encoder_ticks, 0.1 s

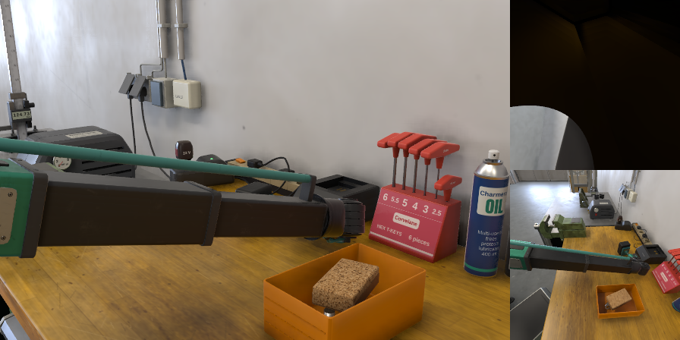R joints 43 74 230 230 76 -98 -18, 810 -455 42, 52 84 -19, -10 -16 -98, 40. Torso joints 636. Camera -246 -548 444, 96 11 -27, 11 -99 -1
2537,2891,230,230,2915,937,1845,40,636

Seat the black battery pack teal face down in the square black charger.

2539,2893,230,230,2915,935,1846,40,636
